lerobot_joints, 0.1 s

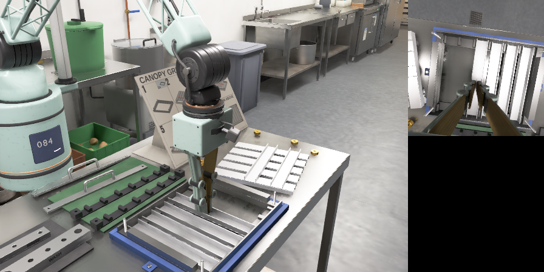R joints 3 50 89 0 42 -3, 895 -41 904, -1 0 -100, 1 -100 0, 11. Torso joints 153. Base. Camera 1357 -640 1422, -56 73 -41, 79 61 0
{"j1.pos": 2.8, "j2.pos": 49.8, "j3.pos": 89.0, "j4.pos": 0.2, "j5.pos": 41.7, "j6.pos": -3.2, "grip.pos": 6, "t1.pos": 153.1, "forward.pos": 0.0, "left.pos": 0.0, "turn_left.pos": 0.0}

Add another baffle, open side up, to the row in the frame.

{"j1.pos": 2.7, "j2.pos": 49.9, "j3.pos": 89.3, "j4.pos": -0.1, "j5.pos": 40.9, "j6.pos": -3.0, "grip.pos": 6, "t1.pos": 153.1, "forward.pos": 0.0, "left.pos": 0.0, "turn_left.pos": 0.0}
